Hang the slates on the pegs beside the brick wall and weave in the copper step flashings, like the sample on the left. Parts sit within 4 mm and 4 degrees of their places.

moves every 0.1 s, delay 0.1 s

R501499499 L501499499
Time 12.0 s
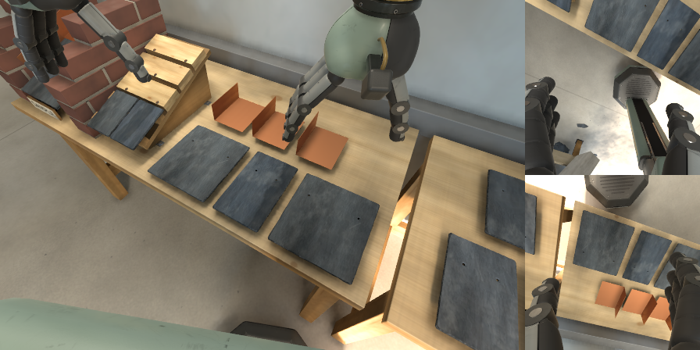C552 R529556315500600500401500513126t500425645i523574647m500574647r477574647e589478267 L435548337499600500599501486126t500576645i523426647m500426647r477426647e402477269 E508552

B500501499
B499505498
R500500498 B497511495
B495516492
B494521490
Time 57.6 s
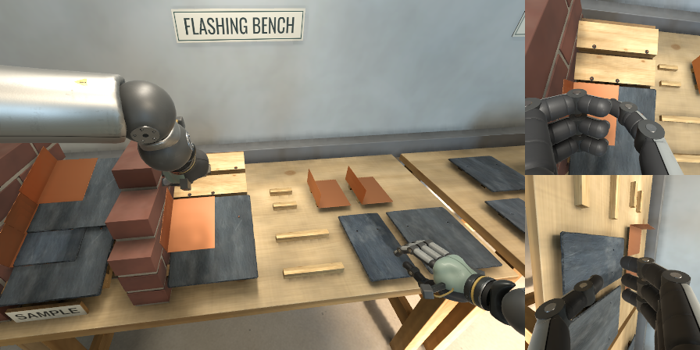C536 R595631342470552580482414549021t500480645i523518646m500518647r477518646e639529253 L460587373491571570599500512000t500500645i523489608m500489608r477489608e407510286 E490535

L502502500
hold
hold
hold
hold
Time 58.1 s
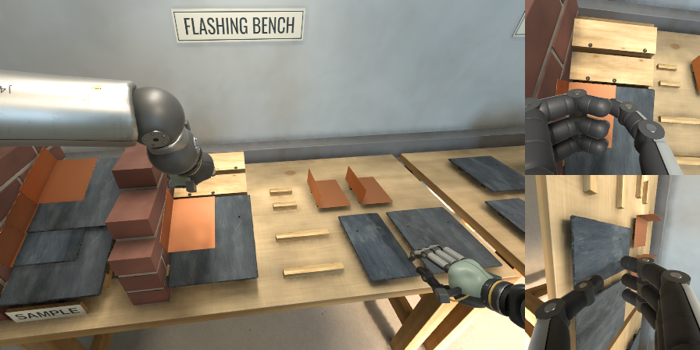C536 R598631341471553580482415550021t500480645i523518646m500518647r477518646e639527252 L460587373491571570599500512000t500500645i523489608m500489608r477489608e408511286 E490535

L499499498
R498499499 L498499498
hold
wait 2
R505519497
R511540496
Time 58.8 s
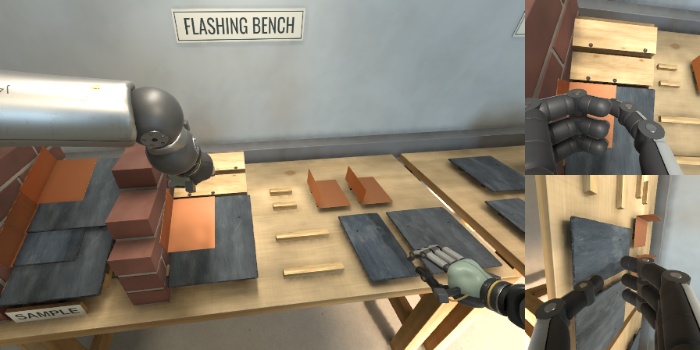C535 R599634341471553580482415550021t500480645i523518646m500518647r477518646e640530253 L460587373491571570599500512000t500500645i523489608m500489608r477489608e408511286 E490535

R514550495
R512546497
R505534506
R497520517
R492508522
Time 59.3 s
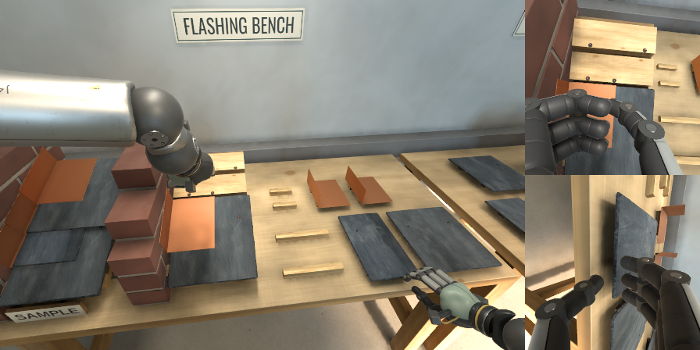C536 R602656344471552580482415549021t500480645i523518646m500518647r477518646e642551257 L460587373491571570599500512000t500500645i523489608m500489608r477489608e407511286 E490535

R491501521
R492499520
R492499520
R492499520
R493498519
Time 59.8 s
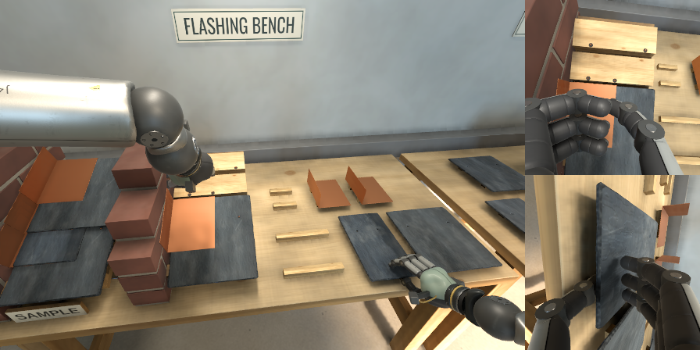C536 R598657356471553580482415550021t500480645i523518646m500518647r477518646e642557259 L460587373491571570599500512000t500500645i523489608m500489608r477489608e407511286 E490535

R494498512
hold
Rt500501500
hold
Ri500499500m500498500r500499500
Ri500496500m500495500r500496500
hold
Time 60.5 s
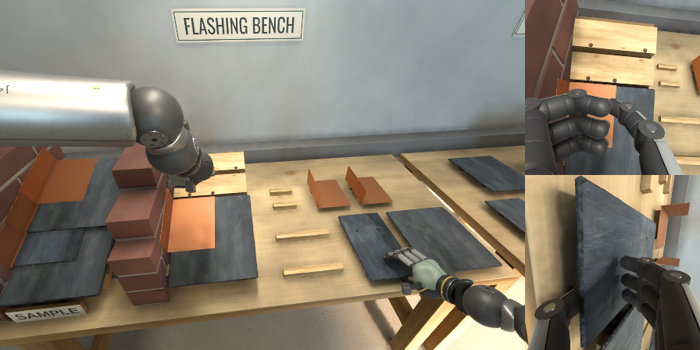C536 R597656359471553580482415550020t500479645i523517646m500517647r477517646e642559260 L460587373491571570599500512000t500500645i523489608m500489608r477489608e407511286 E490535

Ri500496500m500495500r500496500
Ri500495500m500495500r500496500
Rm500495500r500496500
Ri500495500m500495500r500496500
Ri500495500m500495500r500495500
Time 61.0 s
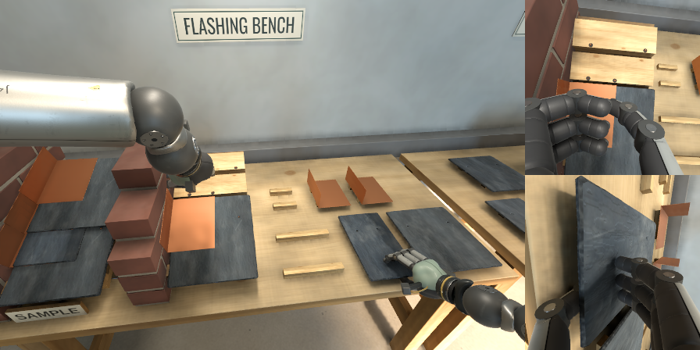C536 R597656359471553580482415550013t500479645i523511646m500510647r477511646e642559260 L460587373491571570599500512000t500500645i523489608m500489608r477489608e407511286 E490535

Ri500495500m500495500
Ri500495500m500499500r500495500
Ri500499500m500498499r500498500
R500499499t500511496i500496498m500494497r500496498
Rt500520492i500492496m500489495r500492496
Rt500525488i500488494m500486494r500489494
Rt500522490i500488494m500486494r500488494
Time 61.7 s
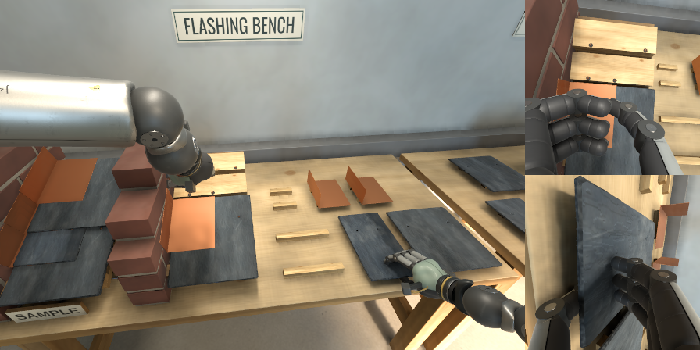C536 R597656359471552580482415549007t500483644i523507646m500507647r477507646e642559260 L460587373491571570599500512000t500500645i523489608m500489608r477489608e407511286 E490535

Rt500520491i500487494m500485493
R499499498499500500500
R499495498505500502500
R499490498512500504500
R500486498516500506500
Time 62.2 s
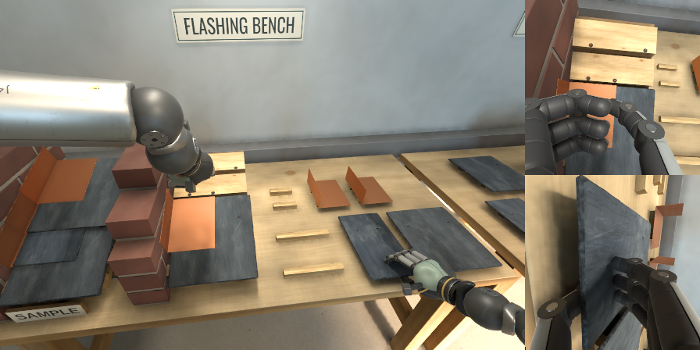C536 R597655359469545584485411543003t500485643i523506646m500506646r477506645e642562260 L460587373491571570599500512000t500500645i523489608m500489608r477489608e408511286 E490535

R500484499517500506500
R499485500518500506500
R499489499518500506500
R499490499518500506500
R499489498518500506500i500488494m500488495r500492497
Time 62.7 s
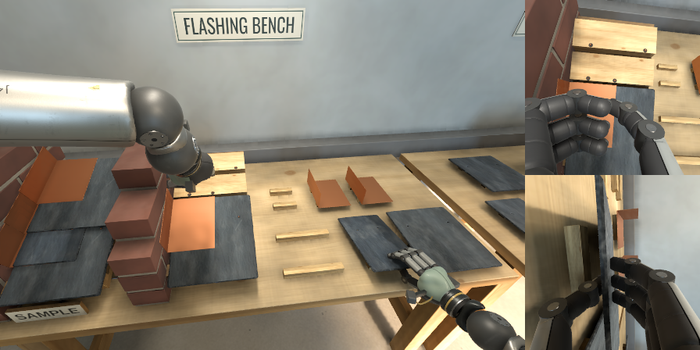C536 R597648359466513593496401512000t500487642i523505646m500504646r477504644e640576260 L460587373491571570599500512000t500500645i523489608m500489608r477489608e407511286 E490535

R500487498518501506500
R499486499518501506500
R498485499519500506500t500515494i500487493m500487494r500491496
R496484499518500506500e483539494
R484479498514500506500i500486492m500486492r500489494e487530488
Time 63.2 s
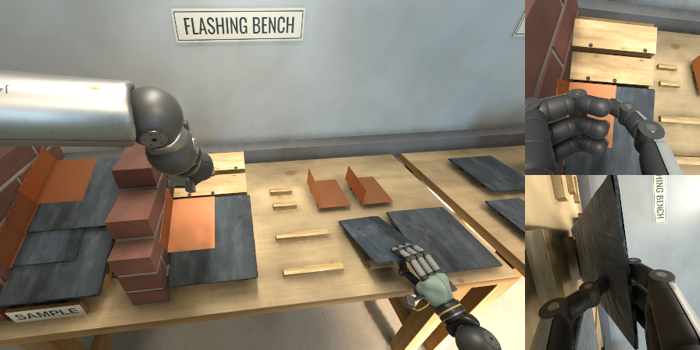C536 R597641359467478592508402479000t500488642i523505646m500505647r477505646e633595258 L460587373491571570599500512000t500500645i523489608m500489608r477489608e407511286 E490535

R470472497511500505500e492519487
R459469497508500503500e496511489
R453468497506500502500e497507492 L498499498
R452468497504500502500t500513495r500488493
R453469497503500502500
